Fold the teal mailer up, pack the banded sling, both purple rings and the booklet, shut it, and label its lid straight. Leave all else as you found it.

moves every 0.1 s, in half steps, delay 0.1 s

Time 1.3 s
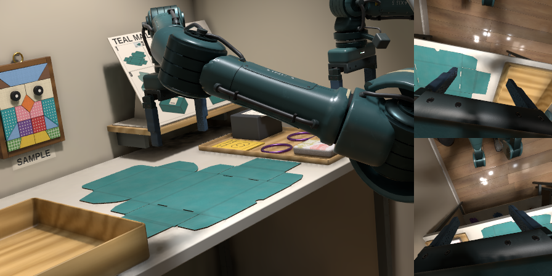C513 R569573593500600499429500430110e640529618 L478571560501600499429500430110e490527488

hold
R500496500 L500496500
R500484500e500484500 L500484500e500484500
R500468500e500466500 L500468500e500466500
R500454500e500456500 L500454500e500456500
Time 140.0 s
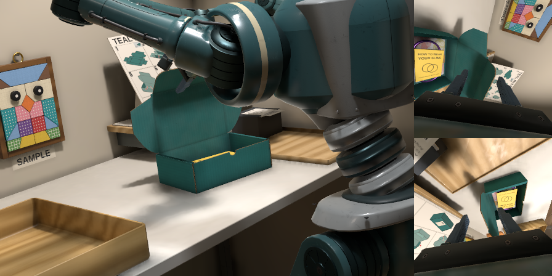C513 R515568705456588481550506414065e595539668 L469554646464561570455422544065e436501558

L453508464480508468500
L450510474480508468500
L447510484480506470500
L446512494480506470500
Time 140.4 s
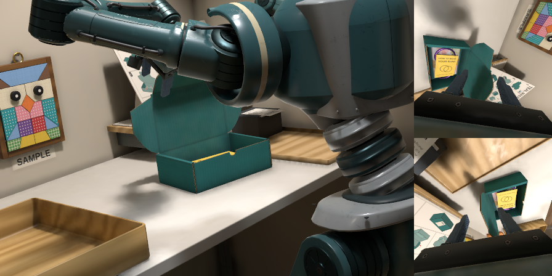C513 R515567705456588481550506414065e595539668 L460556640481575563443439555065e432506544

L446516500480508468500
L447518506480508468500
L453520514480508468500
L464524525480508468500
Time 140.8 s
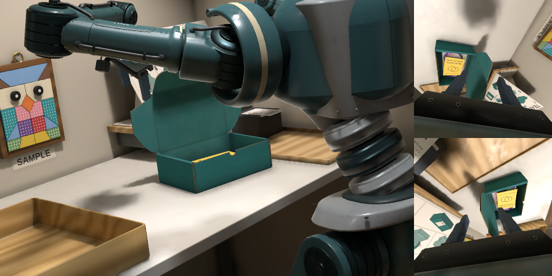C513 R515567705456588481550506414065e595539668 L449559641503585553435462565065e430511539

L473528536480508468500e503504558
L485530543480508468500
L493528544482506471500
L498518528489504481500
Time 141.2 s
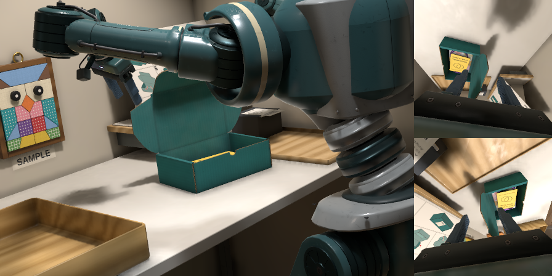C513 R515568705456588481550506414065e595539668 L444566650529588538433490573065e431514554

L499506510
hold
hold
R492518497502498500500 L506518506500500502480
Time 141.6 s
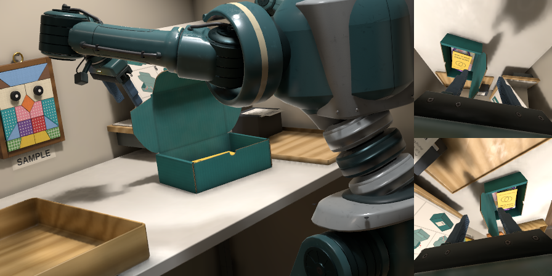C513 R515567705456588481550506414065e595539668 L444566651531588536433493574065e431515556

R483534493502496502480 L513534513502502502500
R479542490 L517544517
R481540490500498500460 L515540515502500500460
R487528491500498500460e498506498 L511526509500500500460
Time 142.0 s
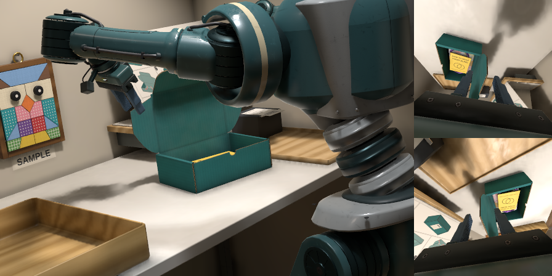C513 R512574703456588481551507415046e594542667 L446573654531588537434492575041e431517559

R497516490500500500460e506502502 L510512501498500500463
R503506492500500500467 L508508495
R503506490498500498500 L508508495
R503506490 L506508494498500498500
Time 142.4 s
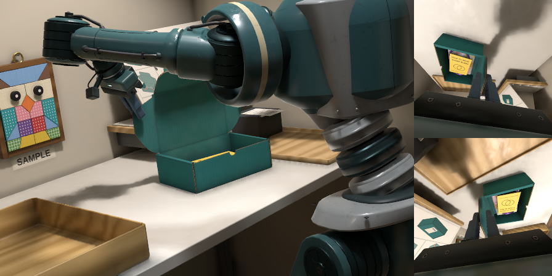C513 R511578701456588480552506415006e595544667 L448576654531588536434493574003e431518560

R503506490 L508508495
R500506494
R498506496498500500500
hold
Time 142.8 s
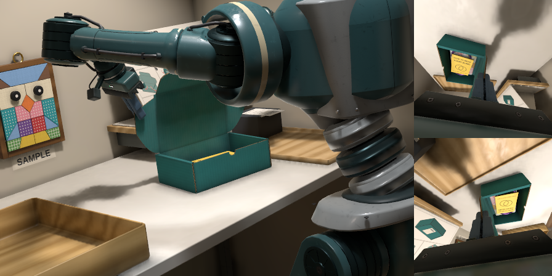C513 R512578700457588480552506415002e596544667 L449577653531588536434493574002e431518559

hold
R500506494498516500500 L508508499500484498500e499492488
R503506488498532502500 L512508495500470496500e498486480
R503506484498538502500 L515508493500464496500e498484478
R501506484496540502500 L515508493500464496500
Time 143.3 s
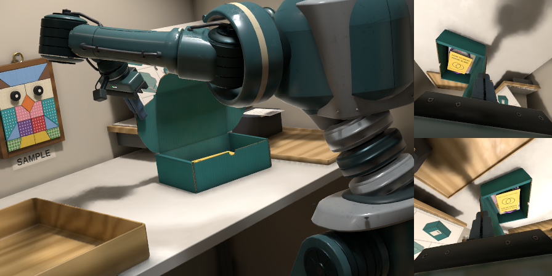C513 R513578698453587488535506407002e603547668 L451577651525587542422493562002e431516555

R501506484496540502500 L514508495500464496500
R499504484498540502500 L514508495500464496500
R497504484498540502500 L516508495500464496500
R497504484498540502500 L516506497500462496500
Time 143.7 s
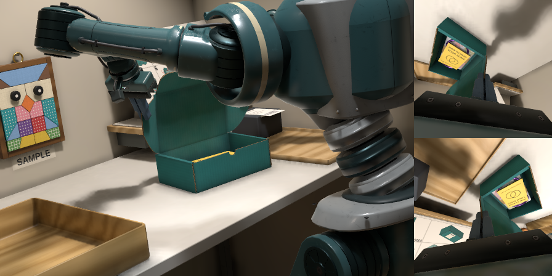C513 R513578695450586501506505400002e609549667 L453577650515586548408494539002e431512552

R497504484496540502500 L516506497500464496500e504492504
R495504486496538502500 L516506499500464496500e504494506
R493502485498538502500 L516506499500464496500
R493502485498540502500 L516506499500464496500
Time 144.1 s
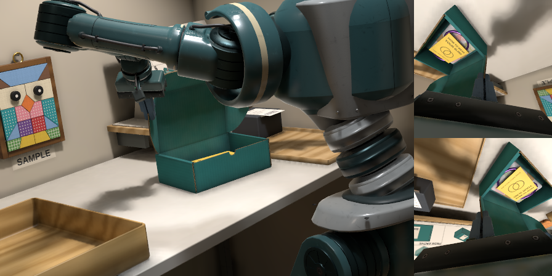C513 R513579692451586515478504403002e612550667 L456577649502586551401495512002e432510553

R493502485498540504500 L516506501500464496500e505496518
R491502485498540504500 L516506501500464496500e502504520
R491502487498540502500 L516506503500464496500e506502527
R491502487498540502500 L514506503500464496500
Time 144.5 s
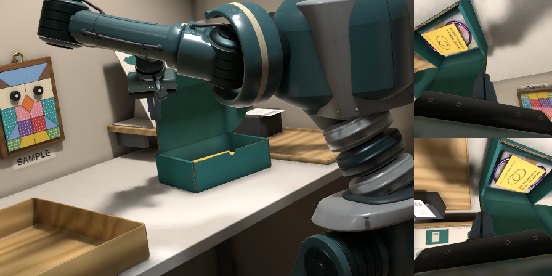C513 R512579689456585528450502413002e609551667 L459577649489585551401497485002e433509557

R489502489498538502500e474494502 L514506505500464496500
R489502489498538502500e472498500 L514506505500462496500
R489502491498538504500e466500499 L514506505500462496500
R489502491498540504500 L513506507500464496500
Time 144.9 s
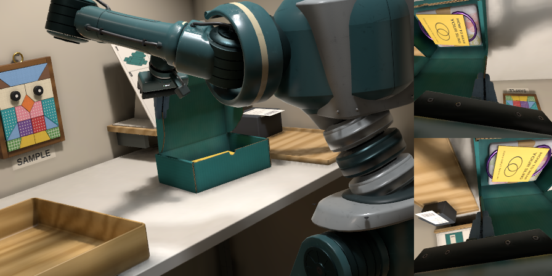C513 R510579686464585538427501431002e603551667 L462577650477585548409498459002e436507564

R489500493498540502500 L513506507500464496500
R489502493500538504500 L511506509500462496500
R499508490509524511500 L511506509500462496500
R511514483519508516500 L511506507500466496500
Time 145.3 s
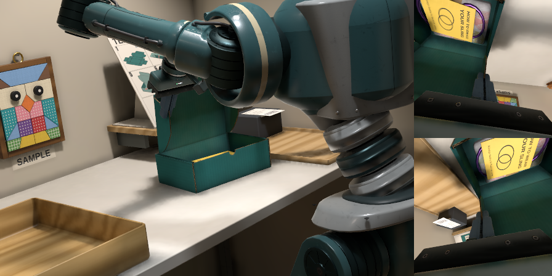C513 R508579684472583548413499451002e597552666 L464578652466584542423500437002e440507573

R518520479526500520500 L512510495510478503500e518492526
R516522477526500520500 L513512485519490514500e507498513
R516526477526500520500 L514516477523496518500e503506510
R516528479525500520500 L514518479525498518500e505512516
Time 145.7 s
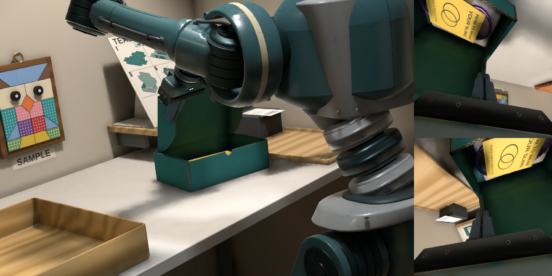C513 R511583680461567563413495451002e605558665 L467580650456576548429503430002e442507577

R516528481525500520500 L514520479525498518500e508516523
R513528483525500518500 L514520481523498518500
R513530483525500518500 L514524481525498518500e506544531
R513532483525500518500 L513524483525500518500e502560528
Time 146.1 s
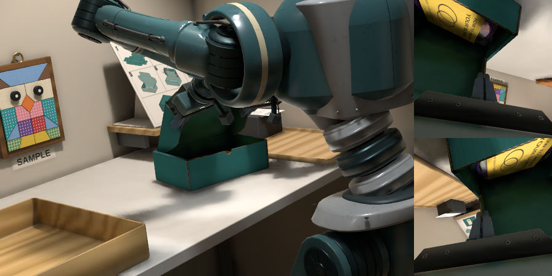C513 R513588677452548574414492450002e611566661 L470585646446558561428506431002e444513583

R513532485525500518500 L511526485525500516500e510558531
R511534487525500518500 L511526487525498516500e514566531
R511534489525500520500 L509526487525498518500e510574525
R509534489523498518500e511522485 L509528487525500518500e511580519
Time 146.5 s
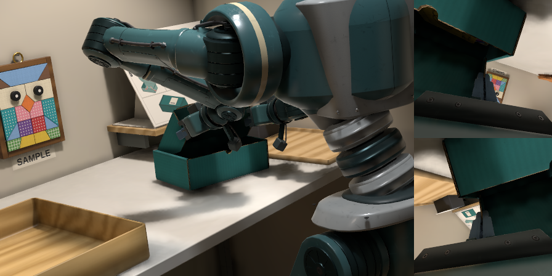C513 R515594674447525581415490448002e615573657 L473590643439536570427509432002e446528589

R507524491513500511500e507518487 L507530489525500518500e513580513
L507528491523498516500e513574509
L502516494517498511500e510548505
L500506500
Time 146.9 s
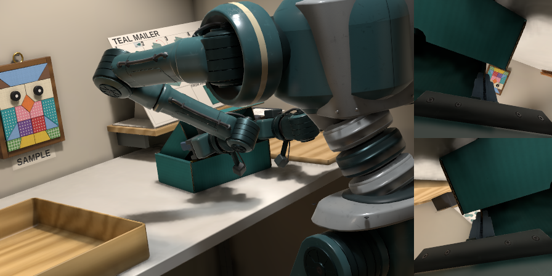C513 R516597673447516583415489448002e615576655 L474595641436519575426511434002e449541591

hold
R500500500
L498502500500500502524
L498502500500502502500
L496502502500504504500e491508489
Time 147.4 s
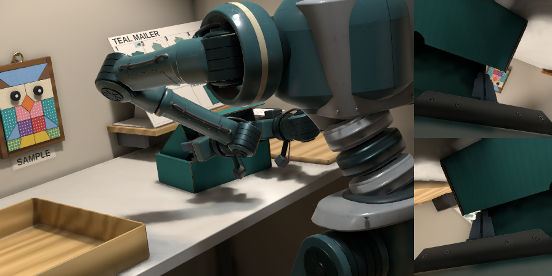C513 R516597673447517583415489448002e615575655 L474595641436518575426511434006e449542591

R500502500498498500500 L498502502498506504500e487508485
L498500496498506502500e487508483
L510494477e487518481
L522490454e477556456
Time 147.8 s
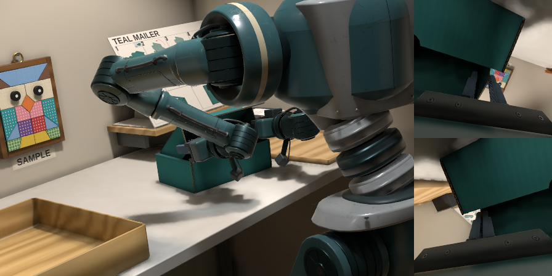C513 R516596673446517583416490447002e616575655 L474595640439518577423509437026e446544587

L527488444498502500500e471600415
L496490444494506502500e455578386
L466490451488512503500e444520377
L456488468480522504500e443470381
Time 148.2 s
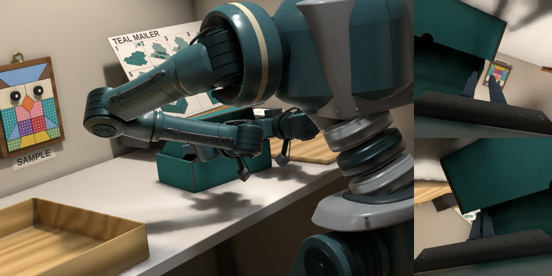C513 R516597673446517583416489447002e616575655 L475593629441521578421507439026e437557567

L457488487474526504526
L460486503474528504500
L463482513472528502500
L466480519472528502500
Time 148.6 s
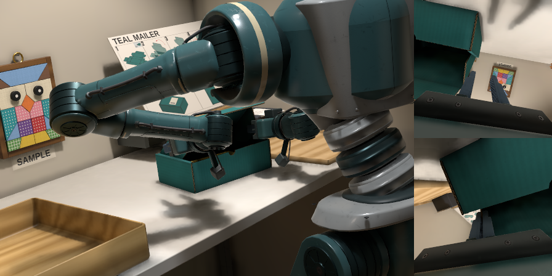C513 R516597673446517583416489447002e616575655 L468591626454532582412496452038e430547550

L468478522472528502500
L468478522472528502500
L472474520472528502500
L487468517472526502500
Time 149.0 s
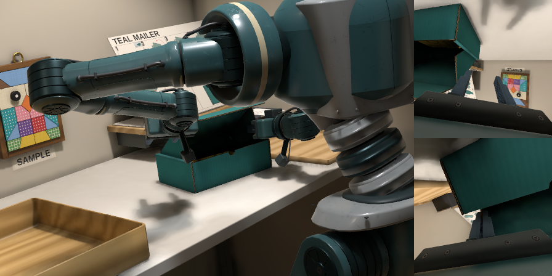C513 R516597673446517583416490447002e616575655 L460586631472551581404487475052e427532533

L503462516472526502500
L515460513472528502500
L523460510470528502500
L525460508470528502500e506444525
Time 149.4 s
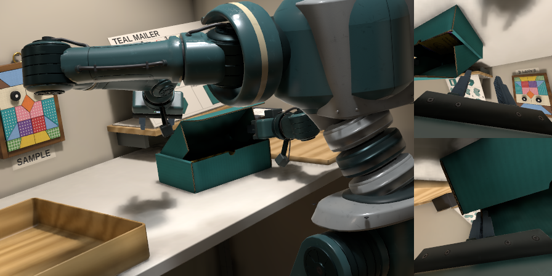C513 R516597673446517583416490447002e616575655 L461578634487567573401483498052e428523533

L525460510472528502500
L527464510472526502500
L533470511470526502500
L541478515470528502500
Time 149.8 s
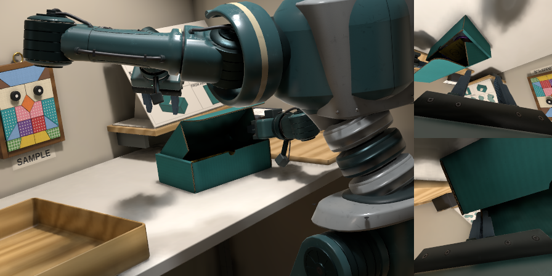C513 R516597673446517583416490447002e616575655 L466569636499580559404484521052e430512541

L545488518472528502500
L547496520472528502500
L547498520472528502500
L549498520472526502500
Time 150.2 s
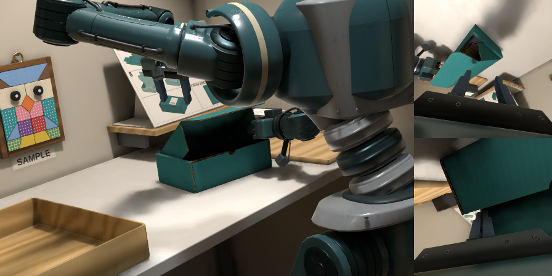C513 R516597673446517583416490447002e616575655 L476567640509591540410489543052e434506556

L549498520472526502500
L547498520472528502500
L547498518472528502500e540488573
L547498518472526502500e544492574
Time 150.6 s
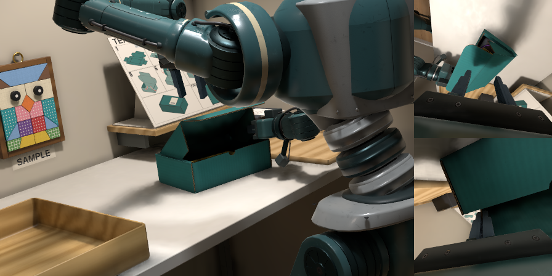C513 R516597673446517583416490447002e616576655 L485566644514597518421500562052e441503572

L545498520472526502500e548498574
L542502521474528502500e552504574
L542506521474526502500
L548514528476522502500
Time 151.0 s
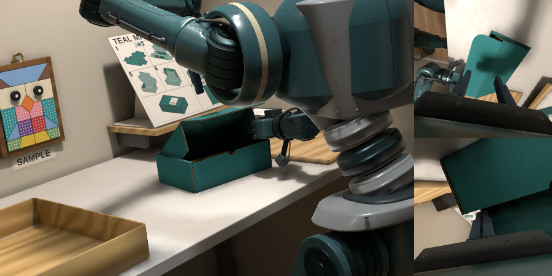C513 R516597673446517583416490447002e616575655 L495566648514599495435513575052e452503588

L551520534482518501500
L536516525
L513506511498502500500
L500500502
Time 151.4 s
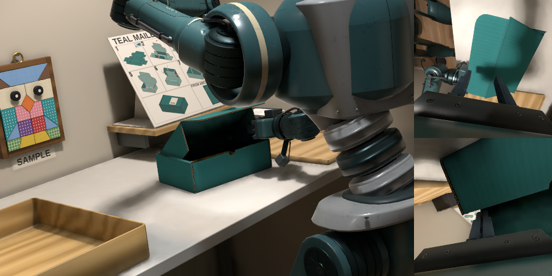C513 R516597673446517583416490447002e616575655 L503569654512598483443521580052e461507598

hold
hold
Re511520485
Re519542465
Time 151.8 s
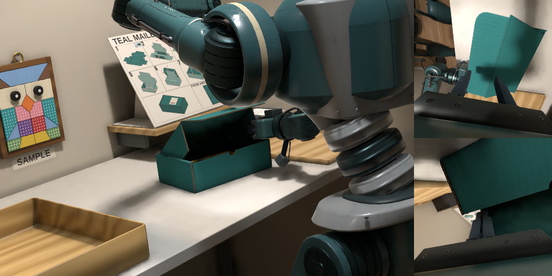C513 R516597673446517583416489447002e616577654 L503569654512598483443521579052e461507598

Re522552454
Re520550449
Re516550447
R502500498500500500500e513550443
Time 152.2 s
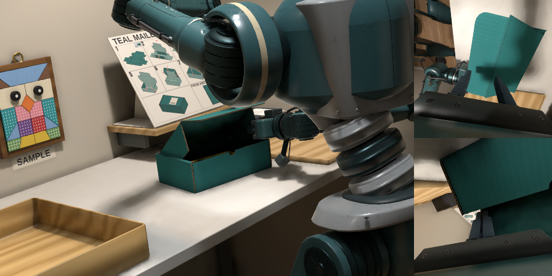C513 R516597673446517582416489447002e620588644 L503569654512598483443521579052e461507598

Re511548439
Re507546436 L500500500
Re501544432
R502500500e499540434
